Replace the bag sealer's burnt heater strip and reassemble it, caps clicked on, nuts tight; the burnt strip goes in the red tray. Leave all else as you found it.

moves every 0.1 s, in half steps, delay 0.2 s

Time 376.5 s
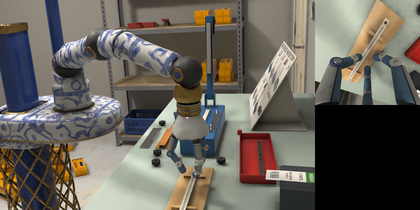C516 R515613467500600500597500476030t500477646i519511646m480512646e459535523

hold
hold
R501512502
R504526502500502500500
R504530502
R501526502
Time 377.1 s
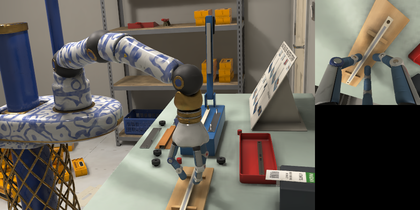C516 R515615468500600500597500476030t500477646i519511646m480512646e459535523

R498514501
hold
hold
Rt500502500i498499500m502499500
Rt500504500i496498500m503498500
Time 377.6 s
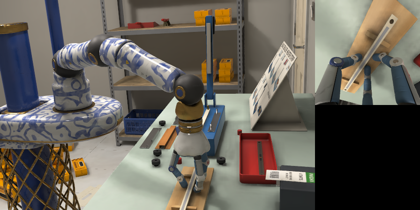C516 R516621468500600500597500475030t500477646i519511646m480512646e460538523

Rt500504500m503498500
Rt500504500i496498500m504498500
Rt500505500i496498500m504498500
Rt500499500i496497500m504498500
Rt500499500i496497500m499500500
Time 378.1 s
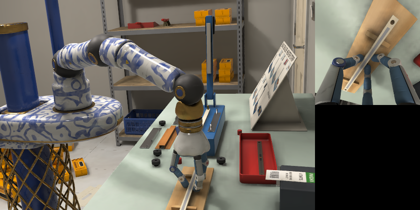C516 R516621468500600500597500475020t500482647i515509647m484510646e460538523

Ri495496500m499500500
Rt500502499i499499499m501499499
Rt500507497i495496496m507496497
Rt500511495i491493493m512493494
Rt500512495i488492493m513492494
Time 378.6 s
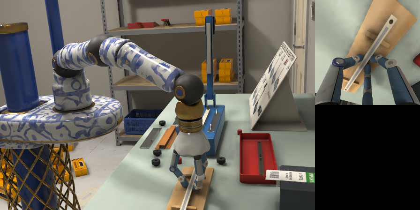C516 R516621468500600500597500475017t500481647i511508646m486508646e460538523

Ri491492494m508493495
Rt500512495i495492497m503493498
Ri496492497
Rm502493498
hold
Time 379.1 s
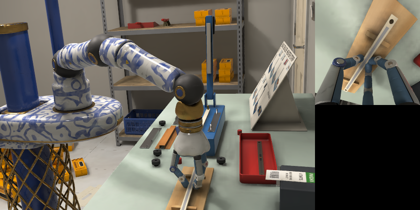C516 R516621468500600500597500475009t500482646i507507644m492507644e460538523

R500496500t500511495i497491496m502492497
R500472500i493493494m507494495
R500444500
R502420506
R504408517
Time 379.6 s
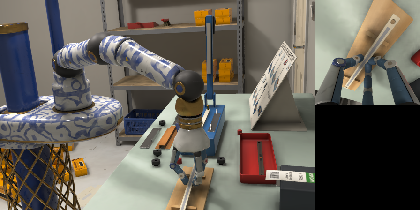C516 R516615468500600500597500475009t500482646i506507644m493507644e459535524

R509422547e483432518
R515448578i494493496m505494496
R519474595
R523492605
R523500605503500501500
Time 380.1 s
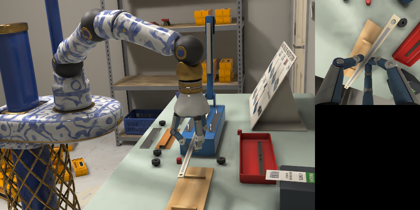C516 R519598483500600499597500475009t500482646i506507644m493507644e455516530

R521500606504500502500
R521498606
R521498606
R523500605e508472535
R523500605e512478533
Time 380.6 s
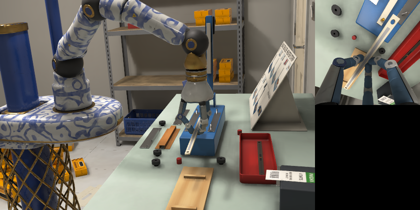C516 R524598509499600500597501475009t500482646i506507644m493507644e456506539

R522500603503502501500e514480536
R520498604e517484537
R520498604501500502500
R522500603
R522500603i495493496m505493496
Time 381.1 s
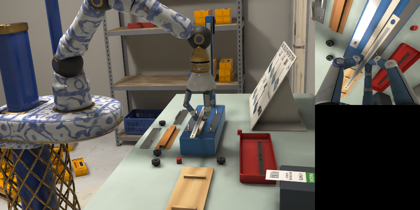C516 R531598540499600501597502474009t500482646i506507644m493507644e461498552

R521500598503500501500
R515504578
R511508553
R505506526
hold
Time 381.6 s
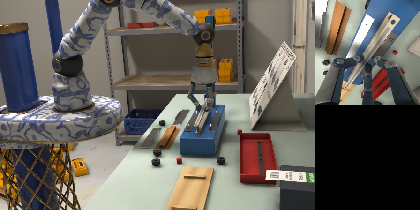C516 R536599563498600501597502474009t500482646i506507644m493507644e466497561

hold
hold
R502504499507496507500
R502508499513494513500
R501510497511496510500
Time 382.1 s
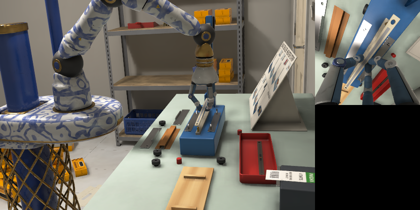C516 R536600564496600504597505476009t500482646i506507644m493506644e467499560

R499510498
R500510500t500512494i496492496
R500510500
R500506500
hold
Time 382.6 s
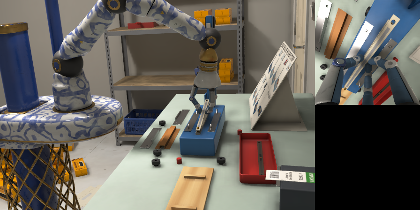C516 R536603564492599509597510478009t500482646i506507644m493506643e470502558

hold
R500502500495500503500
R500504500490500507500
R501506502492500505500
R501506502495500503500
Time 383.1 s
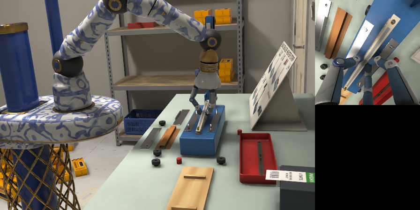C516 R536604564489599505597512477009t500482646i506506644m493506643e471503559

R500504500494500502500
R500504500
hold
R500502500498500501500
R500500500
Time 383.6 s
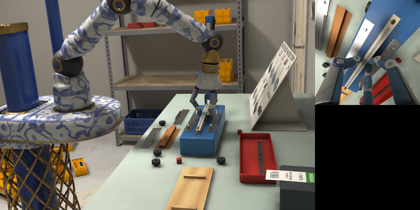C516 R536605564488599501596512477009t500482646i506506644m493506644e473503561

Ri496492497m504493497
hold
R498496501497500499500
R499496503493500500500
R501498502
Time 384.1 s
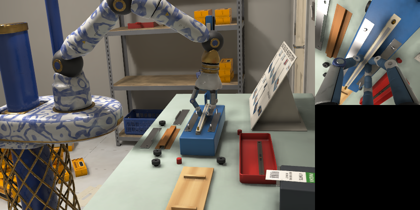C516 R536605564487599500596512476009t500482646i506507644m493507644e473503562

R500502500
hold
R500500500
hold
hold
R500498500496502498500
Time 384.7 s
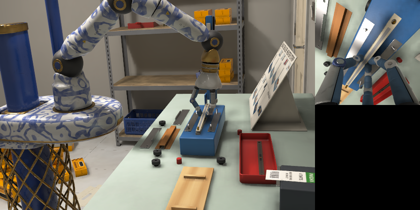C516 R536605564487599498596512476009t500482646i506507644m493507644e473503563

R500496500493502497500e497494502
R498496501494500499500
hold
R500500500
R502500499
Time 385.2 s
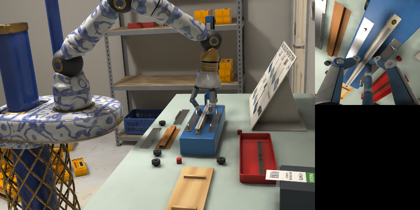C516 R536604564488599494596510475009t500482646i506507644m493507644e473502563

hold
hold
R498498501
hold
R497500502
hold
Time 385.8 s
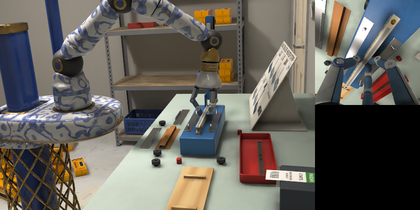C516 R536604564488599494596510475009t500482646i506507644m493507644e473502563

R497498499
hold
R502500499
R503502501
hold
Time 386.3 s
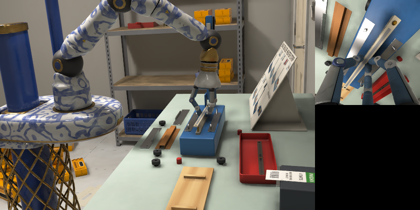C516 R536604564488599494596510475009t500482646i506507644m493506644e472502563

R500500500
hold
Rt500513494i497491496
R500500500
R500504500
R500510500
R500512500
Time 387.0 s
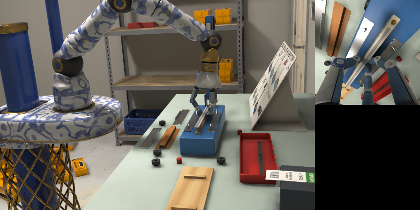C516 R536605564488599494596510475009t500482646i506506644m493506644e473503563

R498512501t500510496i497495498m503495497
R497512499t500503499i500498500m501498499
Rt500500499i501501501m500501500
Rt500499500i502501502m499501501
Rt500499500i503502502m498502501
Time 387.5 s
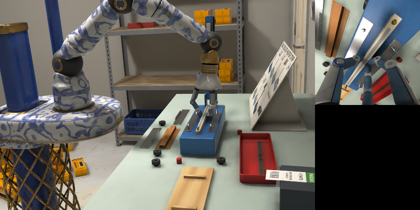C516 R536606564489599494596509475009t500481647i506506643m492506643e474503563

Rt500498500i504503502m497502501
Rt500497499i506504502m496503501
Ri507504503m495503502
Rt500499500i508504504m496502501
Rt500502500i509505505m499501500
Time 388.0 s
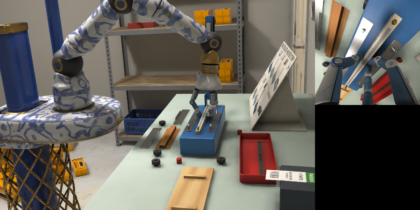C516 R536607564489599494596510475014t500477646i506506641m490508644e474503563

Ri509505506
Ri510506506m501500500
Ri511506507
Ri512507507
Ri513507508
Rt500498500i518509508m496502500
R500504500i523511508m494502501
R500502500i527512509m493502502
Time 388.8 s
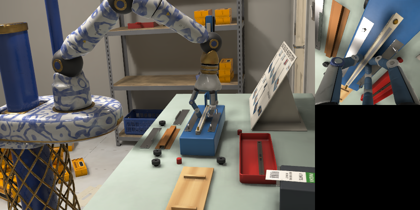C516 R536607564489599494596510475015t500479646i507507641m488509644e474503563

Ri518508506m495501502
R498500501i508503502m496501501
Ri505501501
Rt500499501
Ri504500501
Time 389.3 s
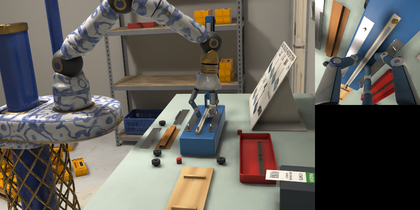C516 R536606564489599494596510475033t500477646i523514648m481512646e473503563

Ri503500501
R500498500t500503500i499498500m502499500
R499478498500498500500t500503499i496497498m502498499
R493458490500490500500t500507497i490494496m507496497
R477462460501464497500t500510496i485492494m512493495
R460480428502438496500t500500501i500500501m499500502
R452494412505426497500t500498501i501501501m498501501
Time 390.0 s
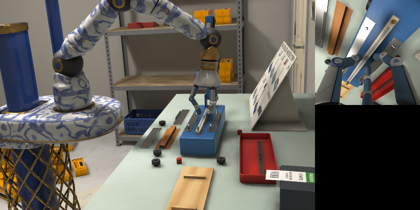C516 R535602563489599494597509478027t500479646i520511646m482510645e471501563

R453498409505424497500t500494502i505503503m494503503
R453498409505422497500t500497501m497502501e439494439
R451498410506422498500i502501501
R450500408507422500500
R453502409506422501500
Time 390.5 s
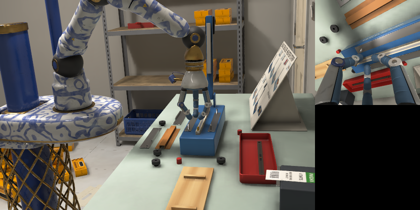C516 R524599541498600493590505543024t500479646i517510646m483510646e456495550

R454506411506424501500
R454518415506428501500
R468548440504448502500
R483574466501470502500
R494574487500486500500e506540470
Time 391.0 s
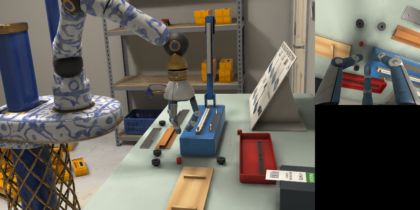C516 R510602515500600500534500594026t500479647i518510647m482510646e441502532

R498554497
R498528501
R499510503
hold
hold
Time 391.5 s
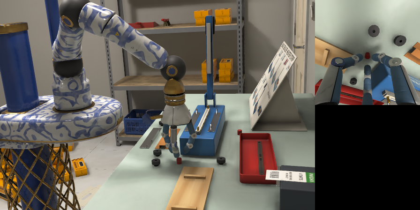C516 R508616512500600500525500597026t500479647i518510647m482510646e442509527

R502512499
R502524499
R502528499
R500526500
R498516501
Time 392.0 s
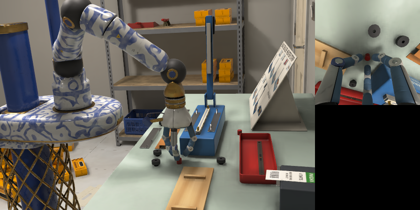C516 R508619512500600500525500597026t500479647i518510647m482510646e443510527

hold
hold
Rt500503500i498499500m502499500
Rt500505500i496498500m504498500
Rt500505500i496498500
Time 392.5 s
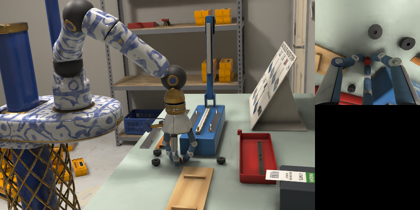C516 R508623512500600500525500597026t500479647i518510647m482510646e444512526

Rt500505500i496498500m504498500
Rt500505500i496497500m504498500
Rt500505500i496497500m504498500
Rt500501500i495497500m502499500
Rt500503498i496498498m503498498
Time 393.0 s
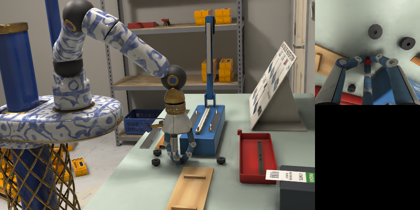C516 R508623512500600500525500597013t500486647i513507647m487508647e444512526

Rt500506496i492496495m507495495
Rt500508496i491495494m510494494
Rt500506497i493496496m508496496
Rm507496497
hold
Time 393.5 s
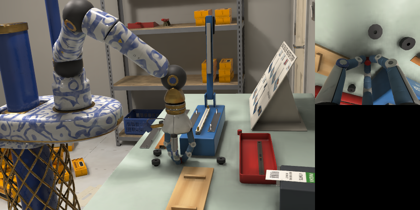C516 R508623512500600500525500597011t500487646i512506646m488507646e444512526

hold
R500474500
R500444500
R502418503
R507408507t500507497i492496495m509494495
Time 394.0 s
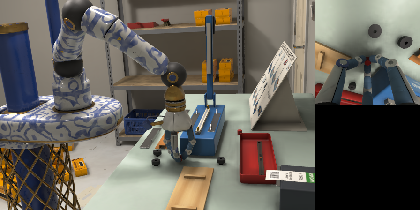C516 R508617512500600500526500597011t500487646i512506646m487507646e443509528

R525416524i491495495m510494495
R545432547t500508496i490495494m510493494e516480525
R560462563i490495495e536496522
R564488568e549506521
R552504557i491495495e543512515
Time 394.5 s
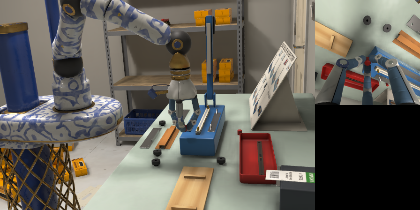C516 R517598521500600500526500597010t500487646i511506646m488507646e445501535

R535510539
R518508520
hold
hold
hold
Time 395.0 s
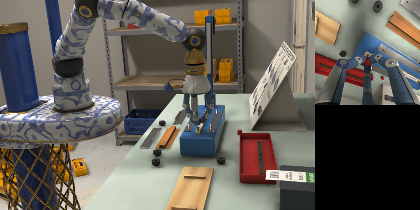C516 R525599530499600500526500597010t500487646i511506646m488507646e452504537

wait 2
R500502500t500513493i485492491m516491490
R499506498t500518490i479488486m522487485
R499510498
R500510500m522487484
R500510500i479489486
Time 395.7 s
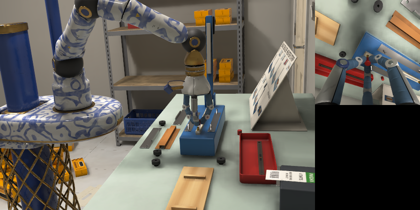C516 R525600530500600500525500597009t500488646i511506645m488507646e452504537

R500510500
R498510501
R500512500
R500512500
R501510502
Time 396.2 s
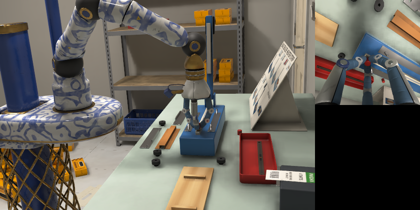C516 R525603530500600500526500597009t500488646i511505645m488507645e453505536

R498510501
R498512501
R500512500i478491486m521486485
hold
hold
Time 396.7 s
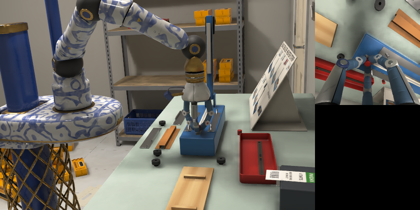C516 R525605530500600500526500597008t500489645i511505645m488507645e453506536

R502500499
hold
hold
hold
R500500500
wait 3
Rt499515492i481493489m518488488
Rt500506497i492497496m508495496
Rt500499500i501500500m500500501
Rt500499500i501500500m499500500
Rt500498500i501501500m499500500
Rt500498500i501501500m498501499
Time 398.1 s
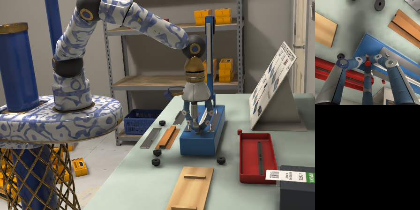C516 R525604530500600500525500597012t500487646i512506646m487508646e453506536

Rt500497499i502502499m497501499
Ri502502499m497501499
Rt500498500i502501500m499501500
Rt500497501i502501501
Ri502501501m500501501
Rt500498501i502502501m499500501
Rm499500501
hold
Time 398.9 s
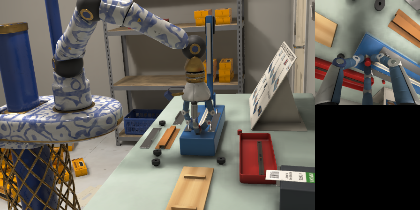C516 R525605530500600500525500597023t500481646i517509646m483510646e453506536

Rt500499500
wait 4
R499500498
hold
hold
hold
R503478505
R510460512t500499500i501501500m499501500
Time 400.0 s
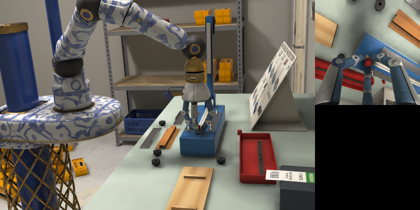C516 R525605530500600500525500597024t500480646i517510646m483510646e453506536

R539466534
R569482558
R584494570
R585498571
R584500570
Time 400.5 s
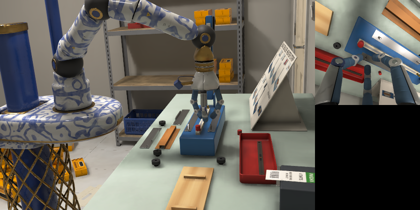C516 R538598541499600500525500597026t500479646i518511646m482511646e462507542

R585502571
R583506572
R577518567
R558550548
R535580528e537562516
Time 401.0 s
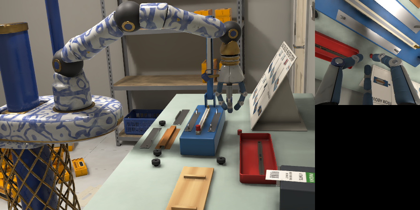C516 R561600560499600500525500597026t500479646i518511646m482511646e482520556

R515580509
R504562502
R500534500
R499510498
hold
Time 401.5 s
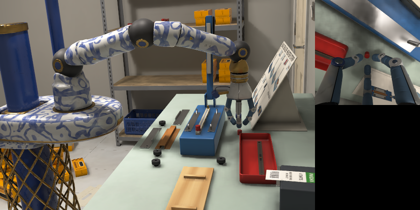C516 R565617564499600500525500597026t500479646i518511646m482511646e488532558

hold
R499512498
R499524498
R499528498
R500524500
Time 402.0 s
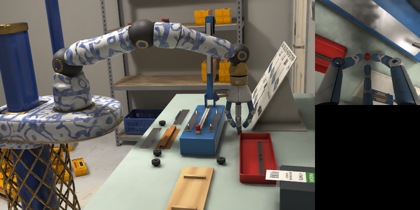C516 R565618563500600500525500597026t500479646i518511646m482511646e488532558

R500514500
hold
hold
Rt500502500i498499500m502499500
Rt500505500i496498500m504497500
hold
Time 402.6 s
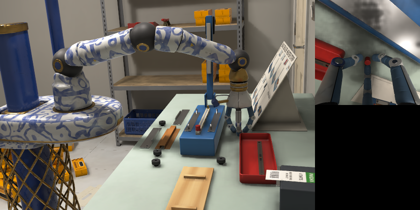C516 R565623563500600500525500597026t500479646i518511646m482511646e488534558

Rt500505500i496497500m504497500
Rt500505500i496497500m504498500
Rt500505500i496497500m504498500
Rt500501500i499500500m501500500
Rt500503498i496497497m505497497
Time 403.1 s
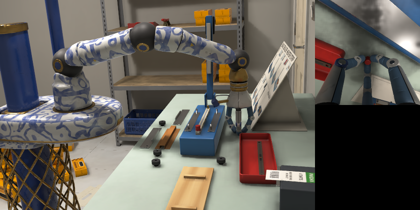C516 R565623563500600500525500597014t500486647i513508647m487508647e488534558

Rt500506496i491495494m509495494
Rt500508495i489493493m511493493
Rt500508496i490494495
Rm510494495
Ri491495495
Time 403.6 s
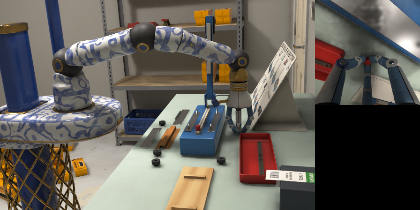C516 R565623563500600500525500597011t500487646i512507645m488506646e488534558

Ri490495495
hold
R500496500
R500474500
R500448500
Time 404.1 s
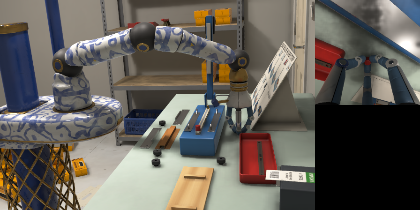C516 R565623563500600500525500597011t500487646i512507646m488506646e488534558

R498424501
R494410506
R476414522
R455430541e465432494
R439458556
